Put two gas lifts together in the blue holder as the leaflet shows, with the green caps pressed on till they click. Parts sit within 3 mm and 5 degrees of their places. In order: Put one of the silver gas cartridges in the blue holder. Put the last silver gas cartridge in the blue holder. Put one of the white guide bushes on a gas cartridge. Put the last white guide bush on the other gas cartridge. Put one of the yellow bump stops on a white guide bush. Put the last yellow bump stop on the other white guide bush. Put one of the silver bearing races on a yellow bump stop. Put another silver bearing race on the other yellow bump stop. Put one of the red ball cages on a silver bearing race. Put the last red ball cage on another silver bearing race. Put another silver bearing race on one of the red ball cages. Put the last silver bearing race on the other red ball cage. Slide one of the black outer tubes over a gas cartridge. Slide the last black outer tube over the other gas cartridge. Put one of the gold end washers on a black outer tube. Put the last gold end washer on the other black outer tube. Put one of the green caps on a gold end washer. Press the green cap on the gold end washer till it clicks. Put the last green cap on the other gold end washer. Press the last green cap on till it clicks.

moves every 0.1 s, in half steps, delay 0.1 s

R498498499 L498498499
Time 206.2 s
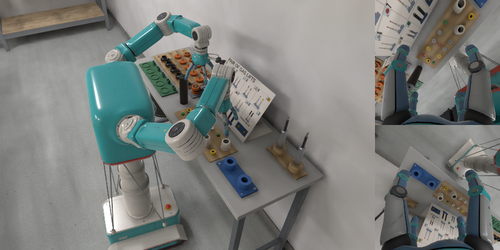C541 R530690471501600500470500595126t500427623i572500623m500572623r428500623e498650407 L517697563500600499530499405126t500573623i573500623m500427623r427500623e475657621

R498494499 L498494499
R498484499e507498498 L498484499e502496501
R498472499e511492498 L498472499e504486501
R498464499e510480497 L498462499e502474501
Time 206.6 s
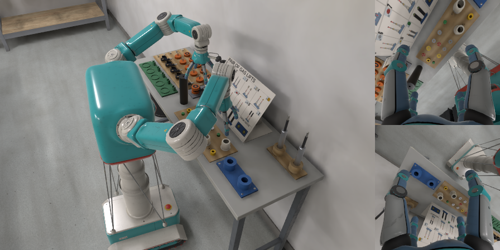C541 R530688471500600500470500595126t500427623i572500623m500572623r428500623e498650407 L517695563500600499530499405126t500573623i573500623m500427623r427500623e475656621

R498454499e509474499 L498454499e503468499
R496444499e508470501 L496444499e501462496
R498446499e506468500 L498446499e501462498
R498454499e506466500 L498454499e501464498
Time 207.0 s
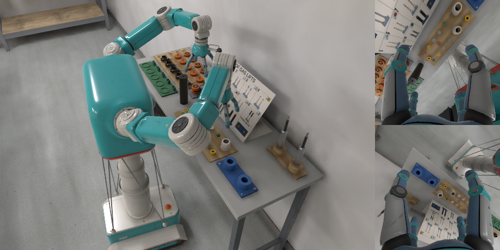C541 R530678471501600500470500595126t500427623i572500623m500572623r428500623e500644407 L517684563500600499530499405126t500573623i573500623m500427623r427500623e476649621

R498458499e504466499 L498458499e500464500
R498456499e504466499 L498458499e500464500
R498456499e504466499 L498456499e500462500
R498456499e504466499 L498456499e500462500
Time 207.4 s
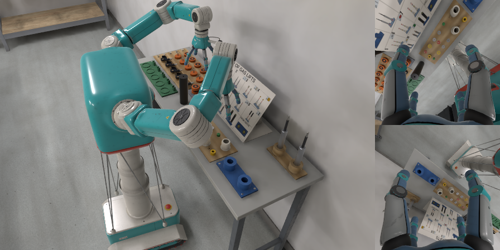C541 R530668471500600500470500595126t500427623i572500623m500572623r428500623e502637407 L517675563500600499530499405126t500573623i573500623m500427623r427500623e476641620

R498456499e504466501 L498456499e500462500
R498456499e506468502 L498456499e500464500
R498458499e506468502 L498458499e502466501
R498458499e506466500 L498458499e502464501
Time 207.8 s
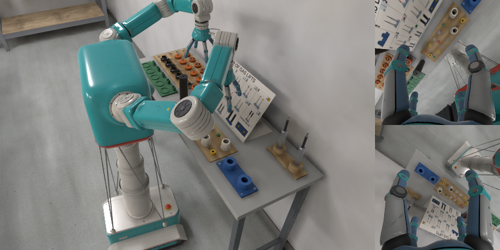C541 R530659471500600500470500595126t500427623i572500623m500572623r428500623e503629407 L517666563500600499530499405126t500573623i573500623m500427623r427500623e476632620

R498456499e504464499 L498456499e502462501
R498454499e506464502 L498454499e502460501
R498456499e508466501 L498456499e502462501
R498460499e506468500 L498460499e502466501
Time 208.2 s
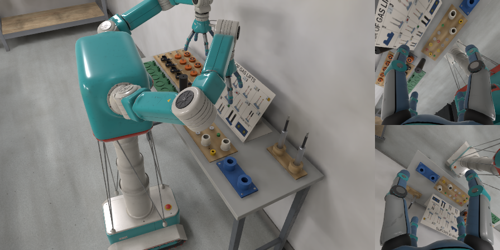C541 R530650471500600500470500595126t500427623i572500623m500572623r428500623e504622407 L517657563500600499530499405126t500573623i573500623m500427623r427500623e476624620

R498472499e506476500 L498470499e503474503
R498482499e508492501 L498482499
hold
hold
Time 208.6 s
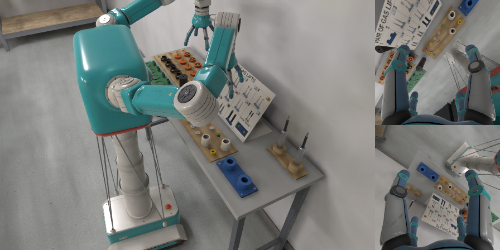C541 R530645471500600500470500595126t500427623i572500623m500572623r428500623e505617407 L517652563500600499530499405126t500573623i573500623m500427623r427500623e477618620

hold
R497496501
hold
B501500503
B504500514
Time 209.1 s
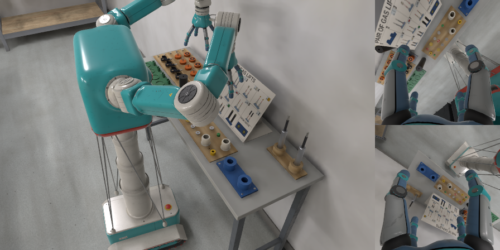C541 R530645471500600500470500595126t500427623i572500623m500572623r428500623e505617407 L517652563500600499530499405126t500573623i573500623m500427623r427500623e477618620

B507500532
R501498503 L501498504 B511501548
B514502560
L501500504 B516504565
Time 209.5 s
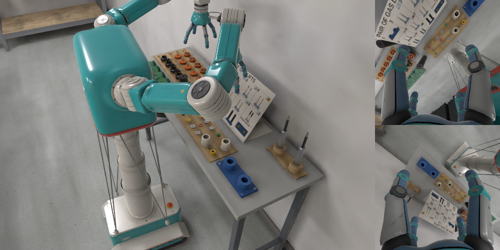C541 R537645480501600500462500592126t500427623i572500623m500572623r428500623e517617415 L516652570500600499538499407126t500573623i573500623m500427623r427500623e471618625

B516505563
B515508552
B513510537
B510512522
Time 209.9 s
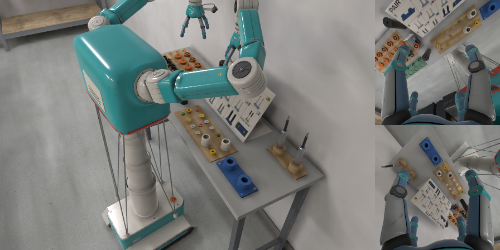C541 R551645507500600500443500582126t500427623i572500623m500572623r428500623e546617439 L510652591500600499557499418126t500573623i573500623m500427623r427500623e455618634

L499496496 B506514509
R495496492
hold
hold
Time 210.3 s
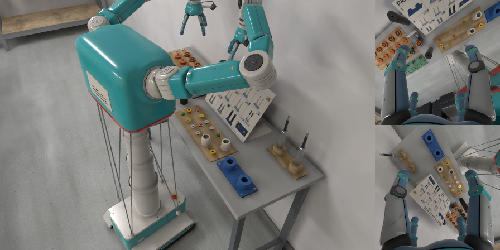C541 R554645513500600500439500579126t500427623i572500623m500572623r428500623e552617445 L510652596500600499561499420126t500573623i573500623m500427623r427500623e452618636

R499498502
hold
hold
hold
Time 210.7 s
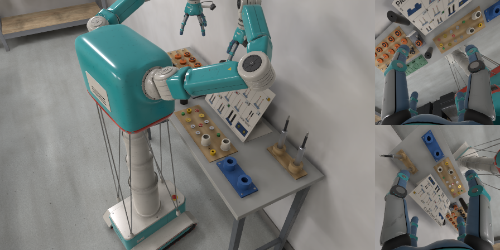C541 R553645513500600500439500579126t500427623i572500623m500572623r428500623e551617444 L510652595500600499560499420126t500573623i573500623m500427623r427500623e452618635

hold
hold
hold
R514514497500494500500t500507500i493500500m500493500r507500500 L478502513t500492500i492500500m500508500r508500500e475488516 B500500500
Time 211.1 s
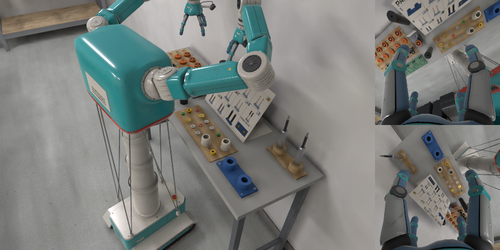C541 R553645513500600500439500579126t500427623i572500623m500572623r428500623e551617444 L509652595500600499560499420126t500573623i573500623m500427623r427500623e452618635

R530530494500486500500t500512500i488500500m500488500r512500500 L455506528t500488500i488500500m500512500r512500500e452484533
R541546492500478500500 L430508545t500489500i488500500m500512500r512500500
R558560493500472500500t500509499i490500499m500490499r510500499 L420514556t500491499i489500499m500511499r511500499
R568568495500468500500t500506500i489500500m500489500r511500500 L417518563t500493500i489500500m500511500r511500500
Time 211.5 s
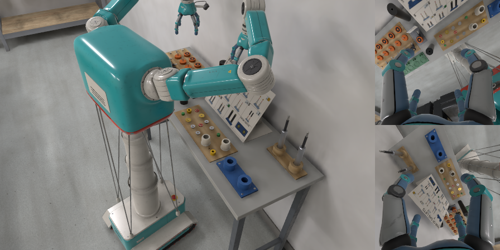C541 R559651512500600500431500573111t500438623i562500624m500562624r438500624e552620443 L500654600501600500561499420111t500562623i562500624m500438624r438500624e442617642

R567566492501468498500t500506500i489500500m500489500r511500500 L413516562i489500500m500511500r511500500
R560562488501466498500t500505500i488500500m500488500r512500500 L408514560t500495500i488500500m500512500r512500500
R557558489501466498500t500506500i489500500m500489500r511500500 L408514560t500494500i488500500m500512500r512500500
R558558493500466500500t500507500i489500500m500489500r511500500 L410514561t500492500i488500500m500512500r512500500
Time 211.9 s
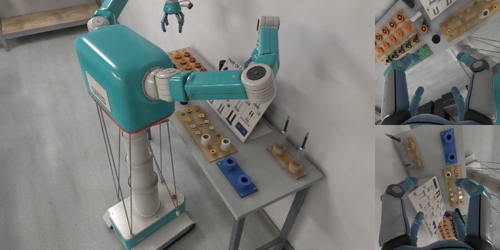C541 R574667511500600500416500554092t500445623i550500623m500550623r450500623e554627442 L482658615501600499561499421092t500555623i550500623m500450623r450500623e422621653

R560560494500466500500t500508500i488500500m500488500r512500500 L413516564t500491500i488500500m500512500r512500500
R558560493501464498500t500509500i488500500m500488500r512500500 L411516563t500491500i488500500m500512500r512500500e383506506
R557558491501464498500t500509500i488500500m500488500r512500500 L410514561t500492500i488500500m500512500r512500500
R557558491501466498500t500510500i488500500m500488500r512500500 L408514558t500489500i495500500m500505500r505500500
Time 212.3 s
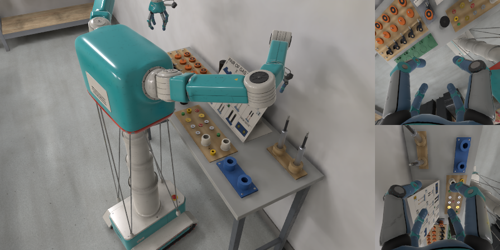C541 R587680510500600500405500530070t500454623i537500623m500537623r462500623e556633444 L463662629501600499561499421069t500545623i536500623m500464623r464500623e397624658

R560562492501466498500t500512500i487500500m500487500r513500500 L412516559t500488500i494500500m500506500r505500500
R564564494500466500500t500512500i489500500m500489500r511500500 L419514558t500488500i496500500r504500500
R564566494500466500500t500512500i494500500m500494500r506500500 L428512550t500497499i493500498m500507498r507500498
R557560495501470498500t500513500i496500500m500496500r504500500 L444508537t500489496i480500493m500520493r520500493
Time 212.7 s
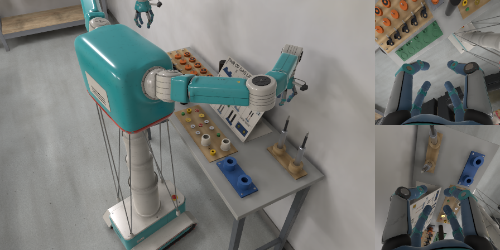C541 R601694508500600500400500505043t500467623i524500624m500524624r476500624e559640448 L444666642501600500561499420048t500532623i529500623m500471623r471500623e373624652

R551552495499474497500t500503499i494500498m500494498r506500498 L461504524t500498499i497500499m500503499r503500499
R540538495501482498500t500511495i481500491m500481491r519500491 L479500511t500489497i488500496m500512496r511500496
R527526497501488498500t500502499i497500499m500497499r503500499 Lt500501502i510500503m500491503r491500503
R511512498t500511497i489500495m500489495r511500495 Li508500503m500492503
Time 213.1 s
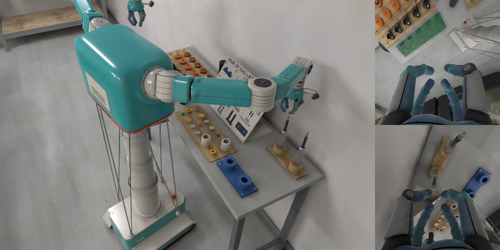C541 R612706507500600500401500485026t500477622i516500622m500516622r484500622e561647455 L435667648501600500561499420031t500526621i518500620m500481620r481500620e363623647

R503500499t500498503i509500504m500509504r491500504
Rt500500501i501500501m500501501r499500501
Rt500497503i509500504m500509504r491500504 Lr498500501
Rt500499501i506500502m500506502r494500502 L500498500
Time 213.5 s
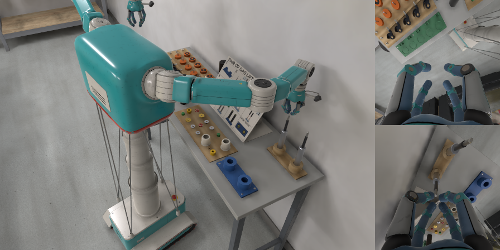C541 R614708507501600500401501483019t500481622i514500621m500514621r486500621e561648456 L435667648501600500561499420039t500527623i526500623m500474623r474500623e363623647

hold
hold
hold
hold
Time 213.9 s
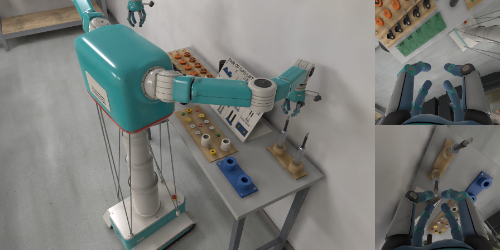C541 R614708507501600500401501483025t500480623i519500623m500519623r481500623e561648456 L435667648501600500560500420040t500527623i526500623m500474623r473500623e363623647

hold
hold
R499496497 L496496499
R499494497
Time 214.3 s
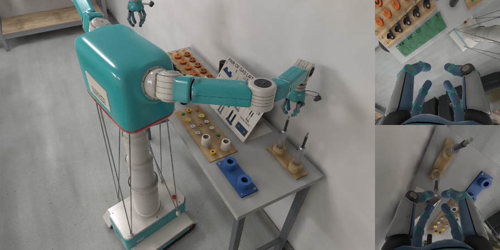C541 R614708507501600500401501483025t500480623i520500623m500520623r480500623e561648456 L435667648501600500561499420040t500527623i526500623m500474623r473500623e363623647

hold
R498496499
R498498499
R498500499
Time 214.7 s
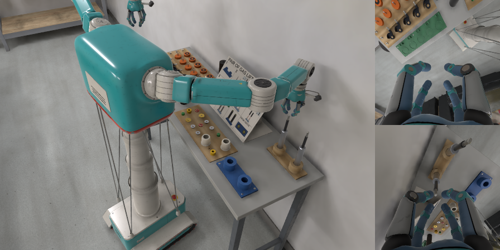C541 R614707507501600500401501483025t500480623i520500623m500520623r480500623e561648456 L435667648501600500561500420040t500527623i526500623m500474623r473500623e363623647

R499514504 L499496497
R498532506
R499550504
R500562500 L500498500
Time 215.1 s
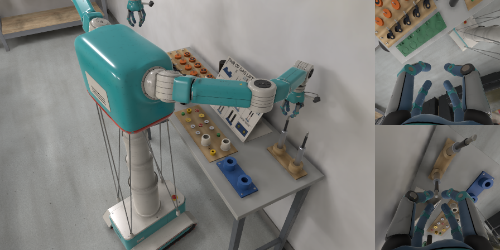C541 R614711508501600500401501483025t500480623i520500623m500520623r480500623e562649457 L435667648501600500561499420040t500527623i526500623m500474623r473500623e363623647

R499560497
R498552499t500505500i496500500m500496500r504500500
R498536499i495500500m500495500r505500500
R498524499t500505500i495500500m500495500r505500500
